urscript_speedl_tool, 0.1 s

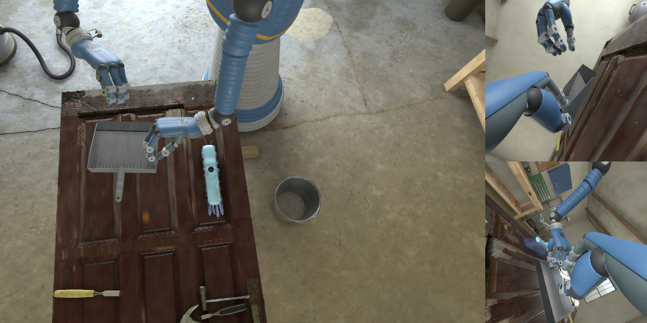R -412 1129 637, 10 69 -72, 80 -48 -35, 35, tips 26 44 198, 37 105 200, 7 105 200, -22 106 194. L -258 1222 451, -47 69 -55, 87 47 -16, 0, tips 27 -61 197, 37 -84 199, 6 -86 201, -22 -80 192. Camera 2160, 6 94 33, 100 -6 0

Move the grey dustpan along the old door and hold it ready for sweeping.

speedl(in_tool([0.000, 0.005, 0.004, 0.00, 0.00, 0.00]), a=5) # right
rq_move(196) # right
set_thumb([0.000, 0.000, 0.000]) # right
set_index([0.000, 0.000, 0.000]) # right
set_middle([0.000, 0.000, 0.000]) # right
set_ring([0.000, 0.000, 0.000]) # right
speedl(in_tool([0.048, 0.056, -0.071, 0.34, 0.28, 0.47]), a=5) # left
rq_move(254) # left
set_thumb([0.000, 0.000, 0.000]) # left
set_index([0.000, 0.000, 0.000]) # left
set_middle([0.000, 0.000, 0.000]) # left
set_ring([0.000, 0.000, 0.000]) # left
